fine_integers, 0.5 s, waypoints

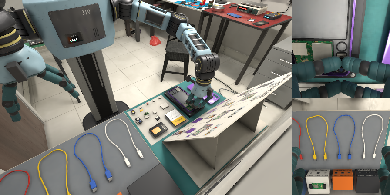R 462 -199 1046, 0 0 -100, 0 100 0, 112, tips 19 -66 131, 19 66 131, -19 66 131, -19 -66 131. L 564 320 778, 10 1 -100, -1 100 1, 0, tips 19 8 108, 19 -7 108, -19 -6 108, -19 6 108. Base. Camera 809 -123 1297, -59 37 -71, 56 83 -3
46198,-19944,104629,-8,-31406,-14,11170,1858,-6584,13116,1857,6568,13122,-1857,6568,13122,-1857,-6568,13122,56381,31995,77761,-111,30464,89,0,1857,762,10765,1857,-738,10755,-1857,-564,10830,-1857,567,10827,0,0,0

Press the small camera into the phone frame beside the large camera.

46352,-19894,104609,-4,-31403,4,11170,1858,-6583,13116,1857,6567,13123,-1857,6567,13123,-1857,-6567,13123,56422,32053,77885,20,30395,-24,55,1857,937,10762,1857,-900,10759,-1857,-725,10849,-1857,729,10845,10,-1,-2
